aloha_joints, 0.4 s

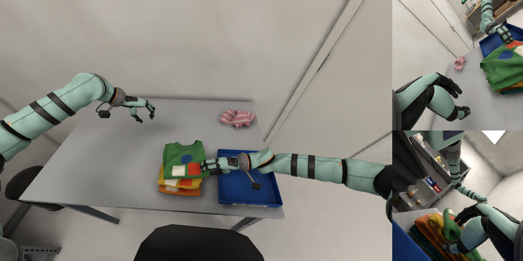R joints 56 52 -85 100 -7 38 40, 361 -16 79, -6 70 -71, -6 71 71, 44, tips 12 11 104, 18 68 105, 4 68 105. L joints 49 67 -37 97 116 -70 -8, 517 241 182, 1 -9 -100, -53 84 -8, 30, tips 13 -18 104, 17 -60 105, 3 -60 105. Torso joints 272. Base. Camera 124 7 595, 64 6 -77, 8 -100 -1
[0.851, 1.164, -0.650, 1.689, 2.032, -1.213, -0.140, 0.37, 0.013, -0.018, 0.104, 0.017, -0.060, 0.105, 0.003, -0.060, 0.105, 0.976, 0.916, -1.485, 1.753, -0.123, 0.662, 0.707, 0.55, 0.012, 0.011, 0.104, 0.018, 0.068, 0.105, 0.004, 0.068, 0.105, 0.272, 0.000, 0.000, 0.000]

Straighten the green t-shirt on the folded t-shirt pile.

[0.851, 1.164, -0.650, 1.688, 2.033, -1.213, -0.140, 0.37, 0.013, -0.018, 0.104, 0.017, -0.061, 0.105, 0.003, -0.060, 0.105, 0.981, 0.869, -1.485, 1.737, -0.114, 0.626, 0.719, 0.55, 0.012, 0.011, 0.104, 0.018, 0.068, 0.105, 0.004, 0.068, 0.105, 0.272, 0.000, 0.000, 0.000]
